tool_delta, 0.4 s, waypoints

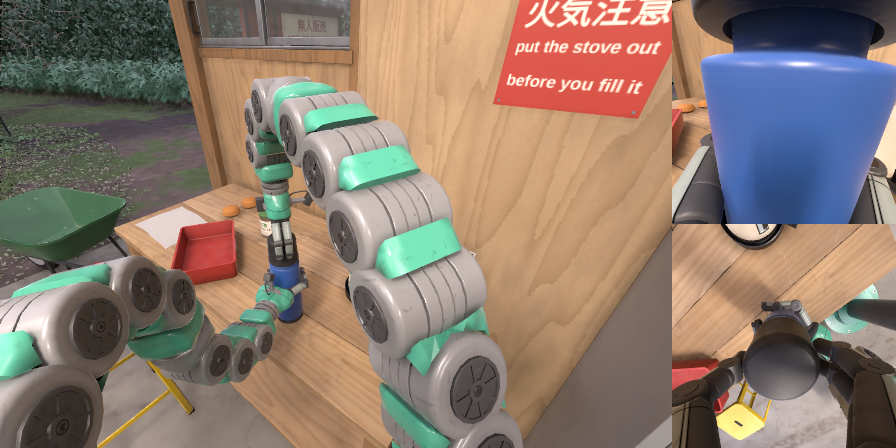R -132 424 598, 0 100 0, 28 0 -96, 65, tips 0 -44 145, 12 38 146, -12 37 146. L -123 541 644, 26 0 97, 97 0 -26, 21, tips 0 26 143, 12 -12 144, -12 -12 143. Camera 715, 0 52 85, 100 0 0

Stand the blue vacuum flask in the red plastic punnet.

R499500504500500552485t500527495i500479496m500479496 L500498501503499501485t500481494i500510498m500509497
